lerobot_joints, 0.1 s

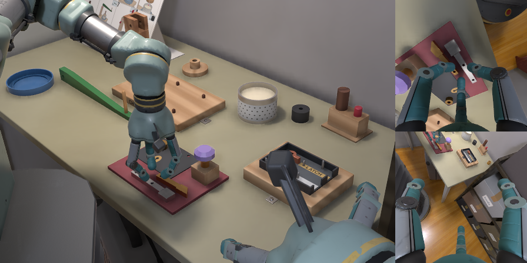R joints 61 46 -31 126 -113 98 -118, 429 -105 1062, 19 74 -65, 95 -30 -6, 142, tips 0 -82 147, 71 41 147, -71 41 147. L joints 66 89 -91 126 -127 84 -129, 286 432 786, -4 -3 -100, -81 -59 5, 29, tips 0 22 146, 19 -11 147, -20 -11 147. Torso joints 315. Base. Camera 285 -449 1448, 9 83 -55, 99 -13 -4
{"right_j1.pos": 60.6, "right_j2.pos": 45.8, "right_j3.pos": -31.0, "right_j4.pos": 126.2, "right_j5.pos": -112.6, "right_j6.pos": 97.7, "right_j7.pos": -118.4, "right_grip.pos": 100, "right_thumb_x.pos": 0.0, "right_thumb_y.pos": -81.8, "right_thumb_z.pos": 146.7, "right_index_x.pos": 70.7, "right_index_y.pos": 40.8, "right_index_z.pos": 146.7, "right_middle_x.pos": -70.7, "right_middle_y.pos": 40.8, "right_middle_z.pos": 146.7, "left_j1.pos": 66.1, "left_j2.pos": 89.0, "left_j3.pos": -90.9, "left_j4.pos": 126.0, "left_j5.pos": -127.2, "left_j6.pos": 84.0, "left_j7.pos": -129.4, "left_grip.pos": 20, "left_thumb_x.pos": 0.0, "left_thumb_y.pos": 22.2, "left_thumb_z.pos": 146.3, "left_index_x.pos": 19.2, "left_index_y.pos": -11.1, "left_index_z.pos": 146.5, "left_middle_x.pos": -20.0, "left_middle_y.pos": -11.3, "left_middle_z.pos": 147.0, "t1.pos": 315.4, "forward.pos": 0.0, "left.pos": 0.0, "turn_left.pos": 0.0}

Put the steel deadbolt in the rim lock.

{"right_j1.pos": 60.6, "right_j2.pos": 45.8, "right_j3.pos": -31.0, "right_j4.pos": 126.2, "right_j5.pos": -112.6, "right_j6.pos": 97.7, "right_j7.pos": -118.4, "right_grip.pos": 100, "right_thumb_x.pos": 0.0, "right_thumb_y.pos": -81.8, "right_thumb_z.pos": 146.7, "right_index_x.pos": 70.7, "right_index_y.pos": 40.8, "right_index_z.pos": 146.8, "right_middle_x.pos": -70.7, "right_middle_y.pos": 40.8, "right_middle_z.pos": 146.8, "left_j1.pos": 65.6, "left_j2.pos": 88.6, "left_j3.pos": -91.2, "left_j4.pos": 125.9, "left_j5.pos": -127.6, "left_j6.pos": 83.3, "left_j7.pos": -128.7, "left_grip.pos": 20, "left_thumb_x.pos": 0.0, "left_thumb_y.pos": 21.6, "left_thumb_z.pos": 146.2, "left_index_x.pos": 19.0, "left_index_y.pos": -11.1, "left_index_z.pos": 146.4, "left_middle_x.pos": -19.9, "left_middle_y.pos": -11.3, "left_middle_z.pos": 147.0, "t1.pos": 315.4, "forward.pos": 0.1, "left.pos": -0.1, "turn_left.pos": 0.0}
